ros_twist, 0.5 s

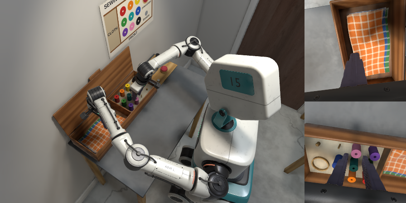R 530 -148 110, 25 -6 -97, 23 97 0, 35. L 591 95 131, 0 0 -100, 97 -24 0, 0. Base. Camera 200 529 1107, 19 -55 -81, -94 -34 1

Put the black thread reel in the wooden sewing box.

right_twist: {linear: {x: 0.008, y: -0.165, z: 0.032}, angular: {x: 0.00, y: 0.00, z: -0.10}}
right_gripper: {position: 0.035}
left_twist: {linear: {x: 0.000, y: 0.000, z: 0.000}, angular: {x: 0.00, y: 0.00, z: 0.00}}
left_gripper: {position: 0.000}
cmd_vel: {linear: {x: 0.000, y: 0.000}, angular: {z: 0.000}}
